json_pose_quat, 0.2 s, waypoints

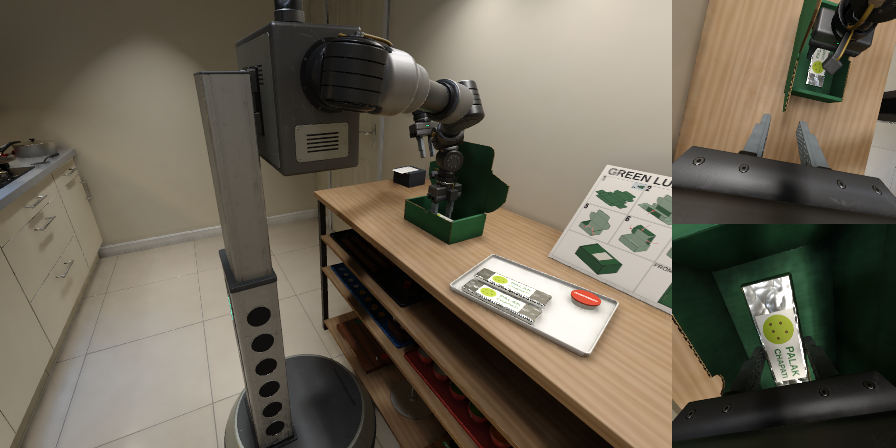R 573 3 41, -1 0 -100, 100 0 -1, 55. L 656 200 220, 0 -37 -93, -100 0 0, 36. Base. Camera -210 -781 499, 39 82 -42, 90 -43 -1
{"right": {"position": [0.573, 0.003, 0.041], "rotation": [0.003, -0.706, -0.708, 0.003], "gripper": 0.055}, "left": {"position": [0.656, 0.200, 0.220], "rotation": [0.135, 0.695, -0.694, 0.134], "gripper": 0.036}, "base": [0.000, 0.000, 0.000]}

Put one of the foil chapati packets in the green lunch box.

{"right": {"position": [0.573, 0.002, 0.022], "rotation": [0.001, -0.706, -0.709, 0.000], "gripper": 0.053}, "left": {"position": [0.655, 0.200, 0.220]}}
